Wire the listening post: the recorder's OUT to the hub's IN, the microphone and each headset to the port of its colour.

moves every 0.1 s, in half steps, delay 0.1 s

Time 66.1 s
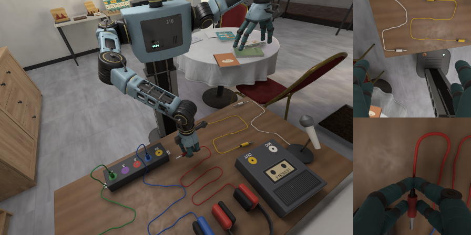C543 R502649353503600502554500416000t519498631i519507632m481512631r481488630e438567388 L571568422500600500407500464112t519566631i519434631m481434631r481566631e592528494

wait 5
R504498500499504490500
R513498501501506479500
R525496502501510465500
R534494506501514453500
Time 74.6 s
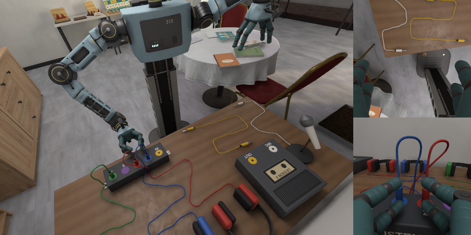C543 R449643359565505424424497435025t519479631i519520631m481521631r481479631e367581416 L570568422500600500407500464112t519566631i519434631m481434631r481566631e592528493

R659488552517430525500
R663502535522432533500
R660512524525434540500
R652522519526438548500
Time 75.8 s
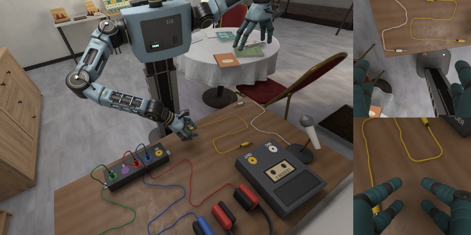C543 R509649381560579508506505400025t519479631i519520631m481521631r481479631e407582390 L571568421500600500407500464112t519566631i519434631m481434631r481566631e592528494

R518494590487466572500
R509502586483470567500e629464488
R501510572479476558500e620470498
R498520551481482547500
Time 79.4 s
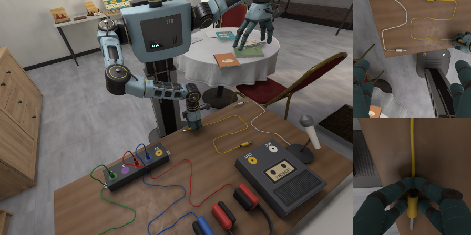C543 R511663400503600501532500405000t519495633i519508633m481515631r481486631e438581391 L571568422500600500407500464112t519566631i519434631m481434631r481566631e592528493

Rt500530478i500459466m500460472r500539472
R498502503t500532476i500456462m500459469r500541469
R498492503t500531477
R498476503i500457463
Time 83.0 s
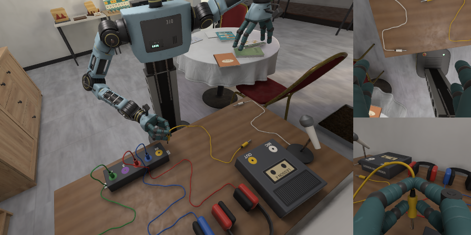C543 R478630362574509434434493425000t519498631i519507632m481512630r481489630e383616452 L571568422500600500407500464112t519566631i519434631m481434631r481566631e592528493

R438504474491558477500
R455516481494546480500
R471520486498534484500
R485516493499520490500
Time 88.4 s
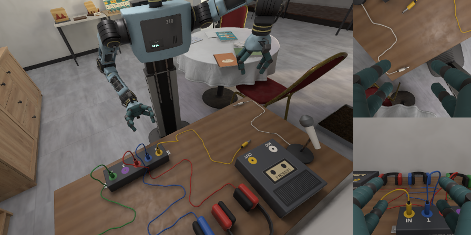C543 R454624377550497413413500450087t519447632i519550633m481550632r481450632e385607485 L568589404498600502400498507050t519531631i519465631m481465631r481535631e590530478

Rm500511499 L490582439496548502500t500495500i500512500m500512500r500488500
R498492503 L490582441496548502500t500495500i500506500m500506500r500494500
Ri500501500 L489584443494548501500i500506500m500506500r500494500
L489584443496548500500t500493499i500508498m500508498r500492498e478534441
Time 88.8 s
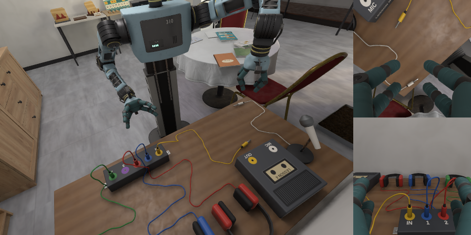C543 R453620378550497414414500450112t519434631i519566631m481566631r481434631e384604488 L567602394498600502406497534030t519522631i519476631m481476631r481524631e588534467

L488584445496548500500t500499500i500502500m500502500r500498500e474534441
L488586445496548500500
L490586446493546500500
L489586447493548500500i500499500m500499500r500501500
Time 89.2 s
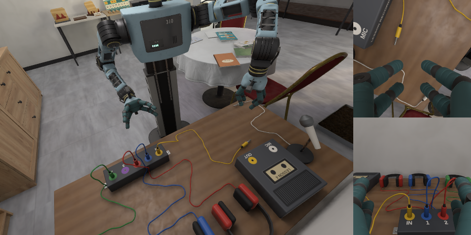C543 R453620378550497414414500450112t519434631i519566631m481566631r481434631e384604488 L565618383498600501420498560025t519520631i519480631m481480631r481520631e583542455

L490588449493548500500
L488588452492548497500
L488588452492546497500
L488590456492546497500e460558458
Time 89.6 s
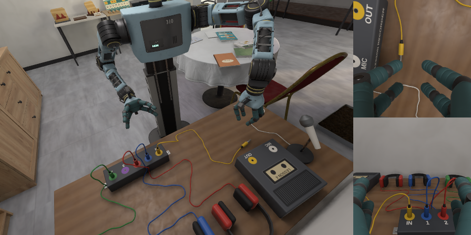C543 R453620378550497414414500450112t519434631i519566631m481566631r481434631e384604488 L563630376498600498436500577025t519520631i519479631m481479631r481521631e579549449

L490590460492546497500e458560461
L492588469492544497500e461556468
L495580475492538497500
L497566486494528498500
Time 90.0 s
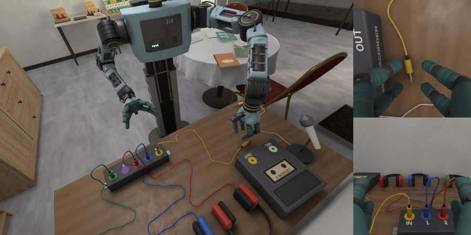C543 R453620378550497414414500450112t519434631i519566631m481566631r481434631e384604488 L562647369498600495459503591025t519520631i519479631m481479631r481521631e572561441

L498548492497520498500
L499530497
L500514500498506499500
L499504502
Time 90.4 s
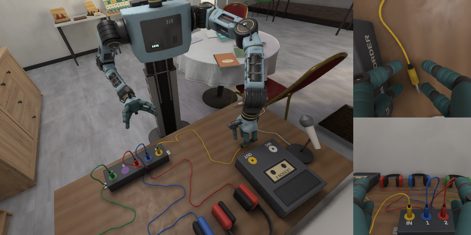C543 R453620378550497414414500450112t519434631i519566631m481566631r481434631e384604488 L562653368498600494467505594025t519520631i519479631m481479631r481521631e569565440

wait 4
R501498503 L501498503
hold
hold
hold
L499498502
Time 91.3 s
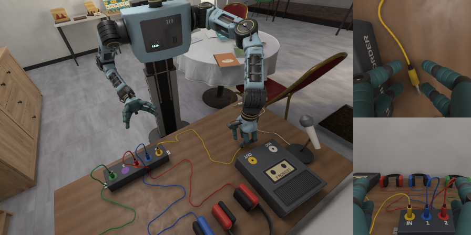C543 R453620378550497414414500449112t519434631i519566631m481566631r481434631e384604488 L562653368498600494468505595025t519520631i519479631m481479631r481521631e569566440

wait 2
L501496503497488498500
L502496501493476496500
L504496500489466495500
L504498500489464495500
L504498500489462495500
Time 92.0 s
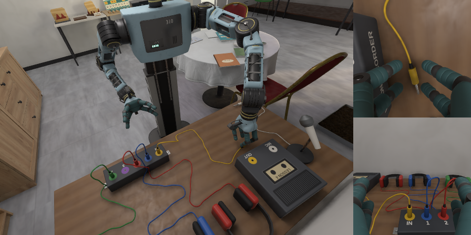C543 R453620378550497414414500449112t519434631i519566631m481566631r481434631e384604488 L562653367501599490456510589025t519520631i519479631m481479631r481521631e571564441

L504498500489464495500
L503498499492474497500
hold
hold
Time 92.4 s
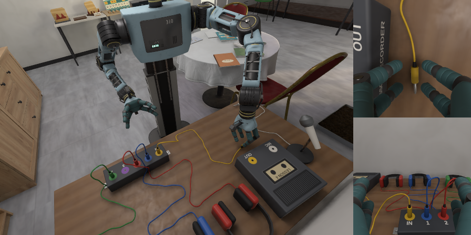C543 R453620378550497414414500449112t519434631i519566631m481566631r481434631e384604488 L563653367506599486442515580025t519520631i519479631m481479631r481521631e572562442

hold
hold
L499520502
L501542503e481520488
L501552503e480530490
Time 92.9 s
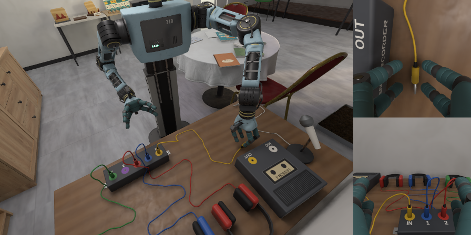C543 R453620378550497414414500449112t519434631i519566631m481566631r481434631e384604488 L563653367506599485440515579025t519520631i519479631m481479631r481521631e572563442

L501546503
L498536503
L499524502
L498516503503500502500
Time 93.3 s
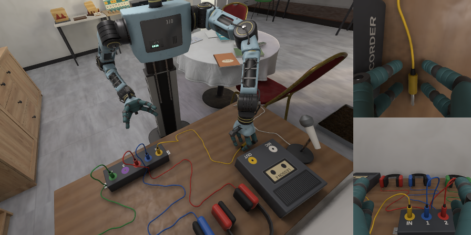C543 R453620378550497414414500450112t519434631i519566631m481566631r481434631e384604488 L563661367506599485440515579025t519520631i519479631m481479631r481521631e569567440

L498508503508500505500
L497504505513500509500
L496504507515500510500
L496504507514500511500
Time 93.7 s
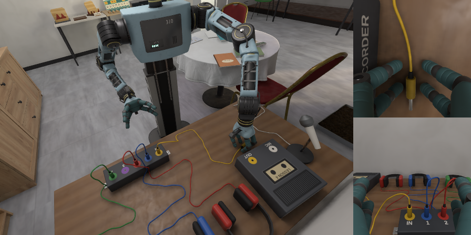C543 R453620379550497414414500450112t519434631i519566631m481566631r481434631e384604488 L563663367504599489440511579025t519520631i519479631m481479631r481519630e567570439

L495504508512500510500t500495500i500505500m500505500r500497501
L496504507509500508500
L497504505t500495500i500505500m500505500r500497501
Lt500495500i500505500m500505500r500497501
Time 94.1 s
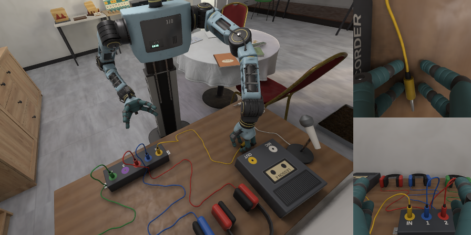C543 R453620379550497414414500450112t519434631i519566631m481566631r481434631e384604488 L562664368498600497440501580017t519516631i519483631m481482631r481516631e563574438

Lt500495500i500505500r500496500
Lt500495500i500505500m500505500r500495500
Lt500494500i500505500m500505500r500495500
Lt500495500i500505500m500501500r500501500
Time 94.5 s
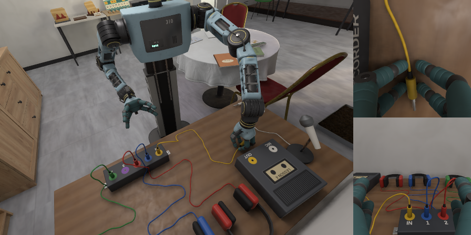C543 R453620379550497414414500449112t519434631i519566631m481566631r481434631e384604488 L562663368497600498440500580006t519511631i519488631m481485631r481514631e563574438

Lt500494500i500505500r500501500
Lt500494500i500505500
Lt500494500i500506500
Li500507499
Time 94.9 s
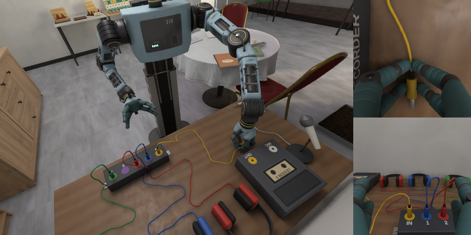C543 R453620379550497414414500450112t519434631i519566631m481566631r481434631e384605488 L562663368498600498440500580000t519505632i519491632m481485631r481514631e563574438

Li500508499
Lt500495498i500506498m500502500r500498500
Lt500484492i500522488m500519492r500481492
Lt500474483i500537474m500534479r500466479
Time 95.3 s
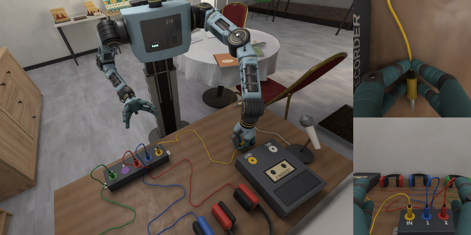C543 R453620379550497414414500449112t519434631i519566631m481566631r481434631e384605488 L562663368497600497440500580000t519505633i519491633m481486631r481514631e563574438

L501502503t500468475i500544461m500542468r500458468
L501492503t500468476i500544462m500541469
L501476503t500469477
L501452503r500460469
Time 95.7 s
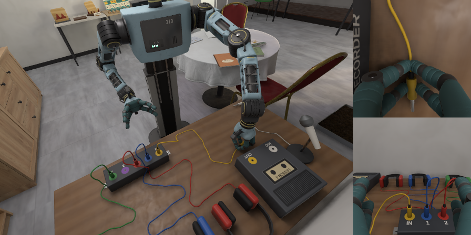C543 R453620378550497414414500450112t519434631i519566631m481566631r481434631e384604488 L562663368497600498440500580000t519502631i519493632m481488631r481512630e564573438

L499428502
L501408503e530438505
L498402503
L500424504
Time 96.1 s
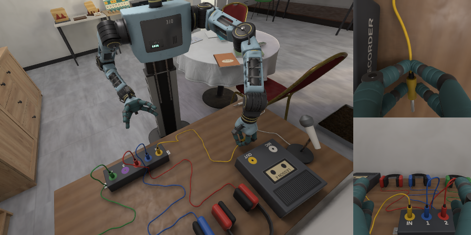C543 R453620379551497414414500449112t519434631i519566631m481566631r481434631e384604488 L562652368497600497440501580000t519502631i519493632m481488631r481512630e569564440

L500456504
hold
hold
hold
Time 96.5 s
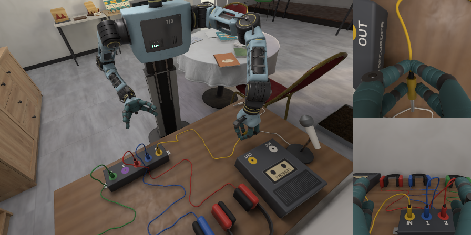C543 R453620379551497414414500449112t519434631i519566631m481566631r481434631e384604488 L562645368497600497440501580000t519502631i519493632m481488631r481512630e571561441

hold
L497496493494496506500
L495492482485492512500
L490486467474486519500
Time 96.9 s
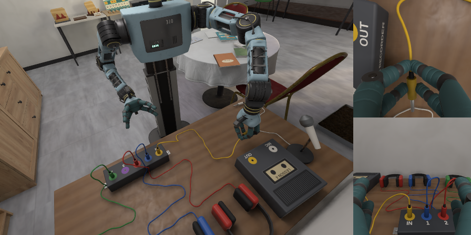C543 R453620378550497414414500449112t519434631i519566631m481566631r481434631e384604488 L562644367495600495438501579000t519502631i519493632m481488631r481512630e571561441

L488480456464480527500
L484474447455474533500
L481466440447470538500
L481462438444466540500
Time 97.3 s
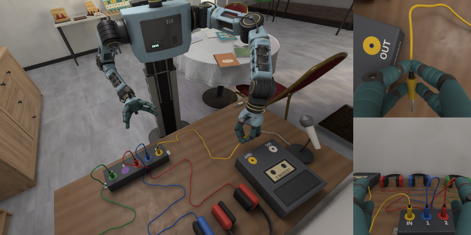C543 R453620378551497414414500449112t519434631i519566631m481566631r481434631e384604488 L559641359481594472428507569000t519502631i519493632m481488631r481512630e577562446

L481458440444464540500
L484456447442462539500e535514539
L488456452442462539500e529514536
L495460456439464539500e524522532
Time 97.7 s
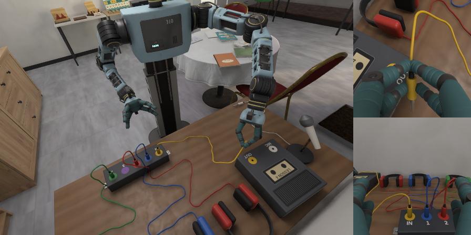C543 R453620378551497414414500449112t519434631i519566631m481566631r481434631e384604488 L556634348473575440414509550000t519502631i519493632m481488631r481512630e582564452

L503466462437464538500
L513472465437466535500
L518476471436466533500
L522480484435464527500
